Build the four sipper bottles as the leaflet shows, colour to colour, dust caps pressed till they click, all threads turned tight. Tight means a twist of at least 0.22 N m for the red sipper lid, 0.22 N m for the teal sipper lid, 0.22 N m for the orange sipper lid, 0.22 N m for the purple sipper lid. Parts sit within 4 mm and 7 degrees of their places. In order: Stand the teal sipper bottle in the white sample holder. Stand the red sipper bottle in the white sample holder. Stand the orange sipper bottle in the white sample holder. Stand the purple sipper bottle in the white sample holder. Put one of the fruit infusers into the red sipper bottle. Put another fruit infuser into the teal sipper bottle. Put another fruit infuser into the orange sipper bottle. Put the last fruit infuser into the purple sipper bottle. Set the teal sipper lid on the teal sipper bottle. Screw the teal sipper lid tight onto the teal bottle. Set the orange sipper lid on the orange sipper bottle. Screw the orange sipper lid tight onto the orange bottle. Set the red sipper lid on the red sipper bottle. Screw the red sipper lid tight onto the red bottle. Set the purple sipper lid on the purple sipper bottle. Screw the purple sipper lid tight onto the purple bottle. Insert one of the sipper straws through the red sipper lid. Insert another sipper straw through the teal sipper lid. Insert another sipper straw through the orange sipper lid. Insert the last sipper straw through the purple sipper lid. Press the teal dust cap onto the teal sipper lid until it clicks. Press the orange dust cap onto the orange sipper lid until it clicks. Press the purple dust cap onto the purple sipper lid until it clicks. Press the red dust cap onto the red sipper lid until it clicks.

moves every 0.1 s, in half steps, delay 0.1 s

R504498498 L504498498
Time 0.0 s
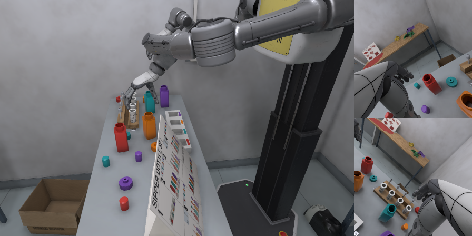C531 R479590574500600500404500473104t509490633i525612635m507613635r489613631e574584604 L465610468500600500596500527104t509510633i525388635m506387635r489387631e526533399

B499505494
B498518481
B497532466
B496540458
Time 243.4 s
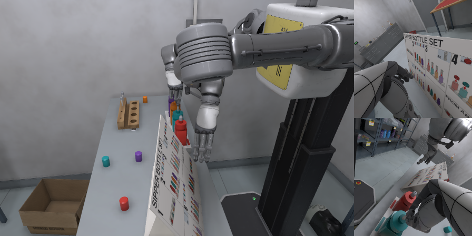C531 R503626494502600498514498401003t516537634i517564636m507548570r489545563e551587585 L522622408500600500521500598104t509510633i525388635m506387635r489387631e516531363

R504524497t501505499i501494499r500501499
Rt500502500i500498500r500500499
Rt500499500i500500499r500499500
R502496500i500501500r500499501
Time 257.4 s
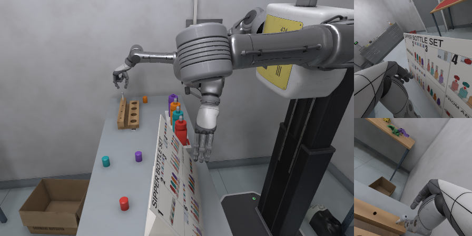C531 R417641577501600499400501503015t515528634i516573636m507547580r489544571e529589567 L522622408500600500521500598104t509510633i525388635m506387635r489387631e516531362

R502546502
R504528497
R504506497
hold
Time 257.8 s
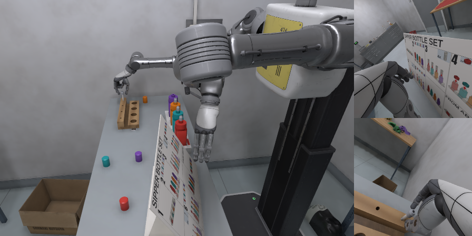C531 R417648578500600500400500503015t515528634i516573636m507547580r489544571e529590564 L522622408500600500521500598104t509510633i525388635m506387635r489387631e516531363

Rt501502500i500498500
Rt501505500i500495500
Rt501505500i500495500
Rt501505500i500494500
R504496497t501504500i501494500
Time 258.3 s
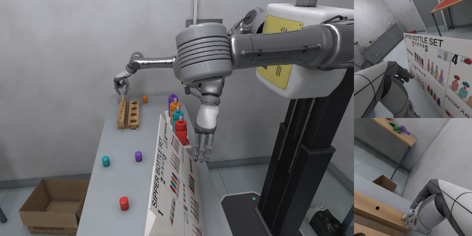C531 R417648578500600500400500503009t516533634i517568636m507547580r489544571e529590564 L522622408500600500521500598104t509510633i525388635m506387635r489387631e516531363

Rt501504500i501494500
Rt501504500i501494500
Rt500503499i500496499
Rt501507498i501493497m500500497r500500498
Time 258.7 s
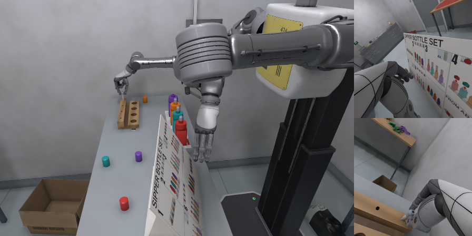C531 R417648578500600500400500503004t516535635i517564637m507547580r489544571e529590564 L522622408500600500521500598104t509510633i525388635m506387635r489387631e516531363

Rt501507498i501493497r500500497
Rt501509498i501491498m500500496r500500497
Rt501509498m500500497r500500497
Rt501509498m500500497r500500497
